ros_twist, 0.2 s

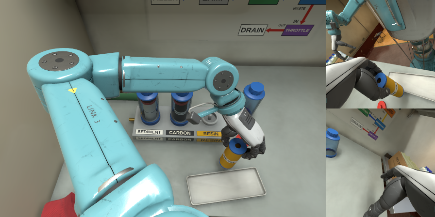R 460 -105 258, 0 0 -100, 100 0 0, 96, tips 15 -12 123, 21 106 124, 4 106 125. L 343 216 191, 0 0 -100, 4 100 0, 36, tips 15 -22 124, 21 -74 125, 3 -74 124. Base. Camera 71 256 671, 48 32 -82, 53 -85 -2

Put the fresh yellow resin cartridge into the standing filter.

right_twist: {linear: {x: 0.000, y: 0.000, z: 0.000}, angular: {x: 0.00, y: 0.00, z: 0.00}}
right_gripper: {position: 0.096}
right_thumb: {thumb_x: 0.000, thumb_y: 0.000, thumb_z: 0.000}
right_index: {index_x: 0.000, index_y: 0.000, index_z: 0.000}
right_middle: {middle_x: 0.000, middle_y: 0.000, middle_z: 0.000}
left_twist: {linear: {x: 0.179, y: 0.140, z: 0.051}, angular: {x: 0.00, y: 0.00, z: 0.68}}
left_gripper: {position: 0.022}
left_thumb: {thumb_x: 0.000, thumb_y: 0.000, thumb_z: 0.000}
left_index: {index_x: 0.000, index_y: 0.000, index_z: 0.000}
left_middle: {middle_x: 0.000, middle_y: 0.000, middle_z: 0.000}
cmd_vel: {linear: {x: 0.000, y: 0.000}, angular: {z: 0.00}}
